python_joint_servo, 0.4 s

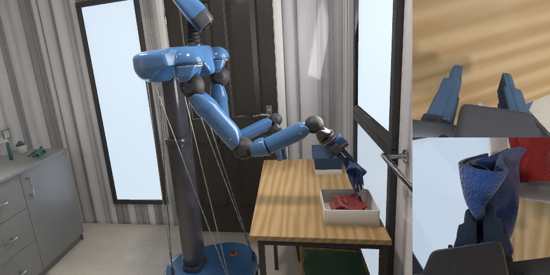R joints -1 30 85 3 -75 86, 739 -189 205, 64 7 -77, -77 -8 -64, 11. L joints 11 -7 120 16 -107 -27, 406 222 82, 14 -24 -96, -38 -91 17, 45. Torso joints 708. Base. Camera 639 -1604 712, -34 91 -25, 94 32 -11
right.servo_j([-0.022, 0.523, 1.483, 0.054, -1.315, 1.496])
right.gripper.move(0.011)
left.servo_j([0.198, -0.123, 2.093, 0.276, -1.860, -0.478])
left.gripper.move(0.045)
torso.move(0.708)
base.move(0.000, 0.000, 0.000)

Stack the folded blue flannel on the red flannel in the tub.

right.servo_j([0.066, 0.566, 1.387, 0.112, -1.267, 1.412])
right.gripper.move(0.008)
